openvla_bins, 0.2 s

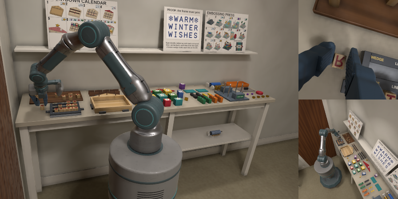R -603 19 1305, -24 60 76, 93 -8 35, 23. Base. Camera 609, 9 -92 -38

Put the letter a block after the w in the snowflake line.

141 107 135 120 145 138 88 128 128 128
